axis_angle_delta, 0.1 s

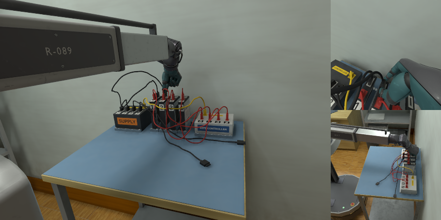R 862 -1 180, -7 33 -94, 100 -3 -8, 2, tips 13 32 122, 15 66 123, 7 32 69, -8 28 64, -17 31 56. Base. Camera 3 -329 386, 88 35 -31, 34 -94 -9

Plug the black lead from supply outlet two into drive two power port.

position: 0.1 0.5 -0.4; gripper: 0.0; thumb: 0.2 1.0 -0.3; index: 0.1 -1.0 -0.2; middle: 0.0 0.0 0.0; ring: 0.0 0.0 -0.2; little: 0.0 0.0 0.0
base: 0.0 0.0 0.0
